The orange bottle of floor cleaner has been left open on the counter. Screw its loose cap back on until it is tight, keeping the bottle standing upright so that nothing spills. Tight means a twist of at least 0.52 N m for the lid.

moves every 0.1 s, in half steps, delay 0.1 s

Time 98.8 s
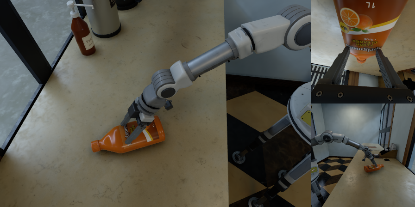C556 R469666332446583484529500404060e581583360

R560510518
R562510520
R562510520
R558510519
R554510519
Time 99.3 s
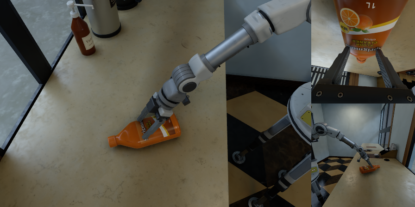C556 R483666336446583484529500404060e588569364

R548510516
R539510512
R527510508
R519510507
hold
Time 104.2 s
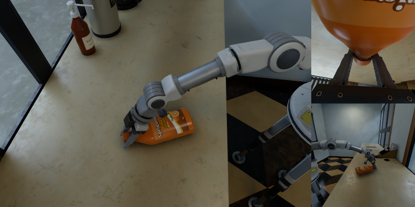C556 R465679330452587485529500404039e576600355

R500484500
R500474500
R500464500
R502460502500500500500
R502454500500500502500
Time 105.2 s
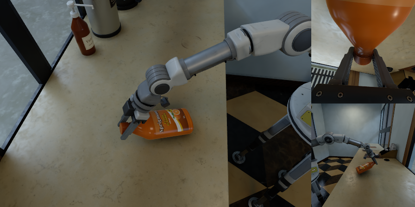C556 R465660331449584485529500404039e579587357

R502450498500500502500
R502456498
R502464500
R504474501
R502480500
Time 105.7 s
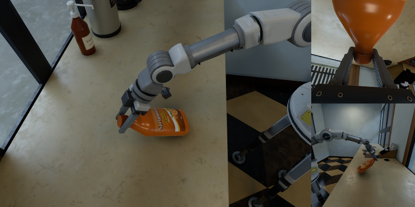C556 R466649331447584484529500404039e582581358

R502486500
hold
R502496500
hold
hold
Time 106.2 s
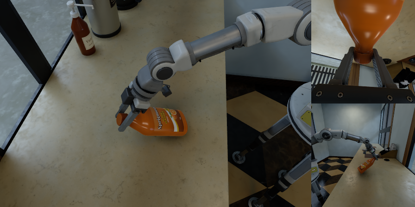C556 R466647331447583484529500404039e582579358

R500496500
R498494500
R494488497
R490482496500500500500
R488476496
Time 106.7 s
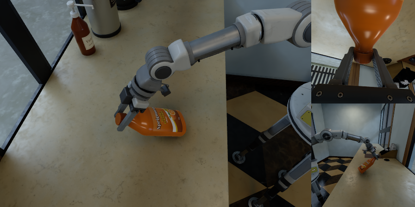C556 R465646330447584484529500404039e582581357

R486472496500500502500
R486466496500500502500
R488458498499500504500
R498452500499500504500
R508448501499500506500
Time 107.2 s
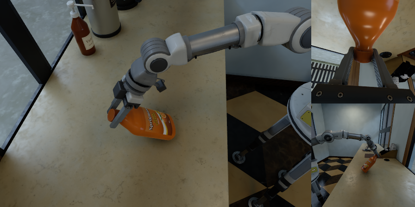C556 R461638329444581483529500404039e581583356

R521452505499500506500
R535462512
R543472513500498502500
R546476513
R550482514500500502500
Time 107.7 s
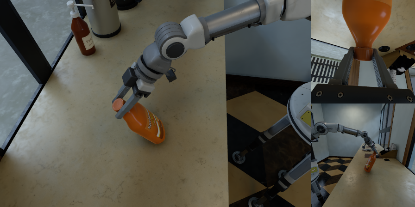C556 R469628332440578481530500404039e588568360

R550484514499500504500
R550486514499500508500
R548490514496500510500
R546494513496500510500
R543496513497500508500
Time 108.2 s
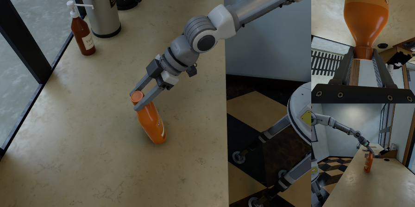C556 R481625335433572480529500404039e601553366

R535500510499500506500
R529502507499500506500
R525502506499500504500
R521504507500500502500
R515504504
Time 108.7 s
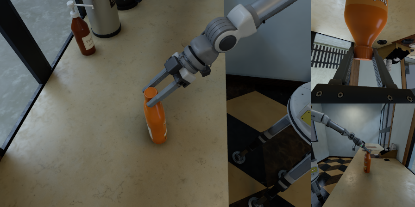C556 R489624338428565478529500404039e610546370

R510504502500500498500
R504504501
hold
hold
R500504500501500496490
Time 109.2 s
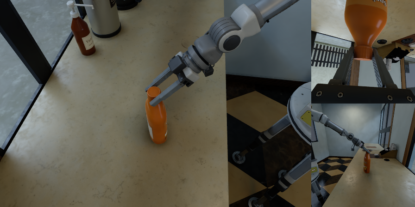C556 R491624338427565478529500404039e611545370

hold
R500500500
R500496500
R495492503
R491486509
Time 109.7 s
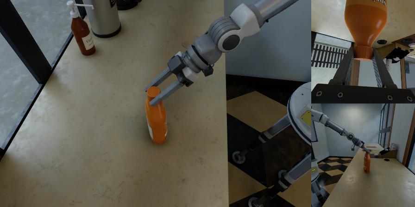C556 R490624338427565478529500404038e611545371

R481484515
R473482520500502502500
R466484523499504504500
R461486526500504502500
R455488531500504502500
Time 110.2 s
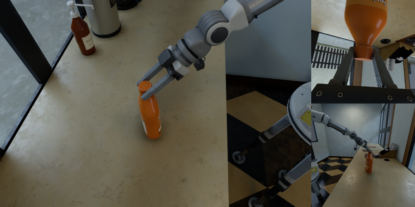C556 R484622343428566479527500404038e608547372

R452492535500504502500
R447492538502504502500
R445494538502504502500
R445494538500506502500
R445494538
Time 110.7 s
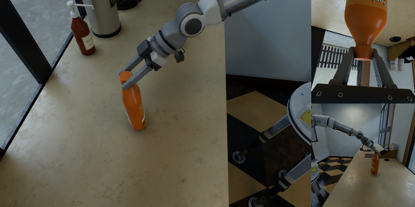C556 R469622352427566482524501403038e599557375

R445494540500504502500
R447496538500504502500
R454494533500504502500
R459494530500504502500
R464496525500504502500
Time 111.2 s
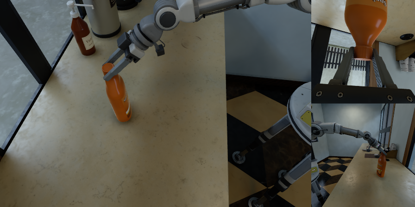C556 R454622362426566485520500402038e587574375

R473500520
R479502517500502500500
R486504512500502500500
R493504505
R497502504
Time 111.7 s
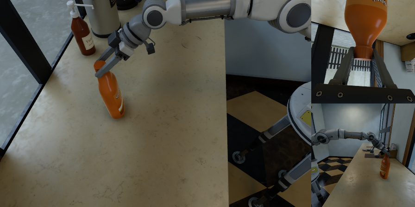C556 R449624366426566486519500402038e582584374

R498504502
hold
hold
hold
R500496500500500498500
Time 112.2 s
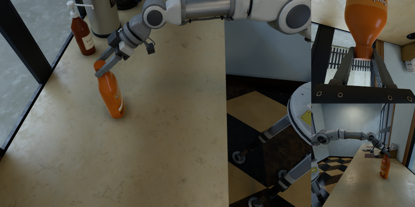C556 R449624366426566486519500402038e581584374

hold
hold
hold
R502496500500500498500
hold
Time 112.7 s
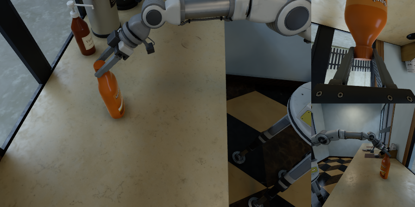C556 R449624366427566486519499402038e581585373

hold
hold
hold
R502500500500500500528
hold
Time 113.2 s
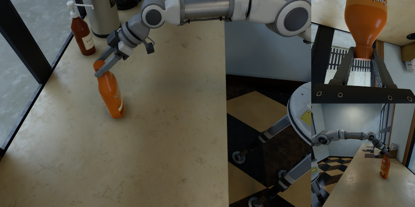C556 R449624366427566486519499402039e581586373

hold
hold
hold
hold
R502500500500500502514
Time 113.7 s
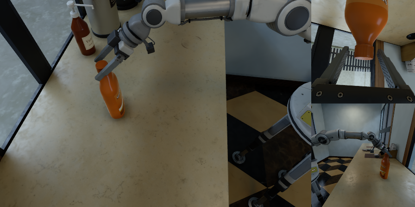C556 R449624366427566486519499402066e581585373

R508496501501500504500
R521486505501500504500
R535472508
R545456507
R555442509
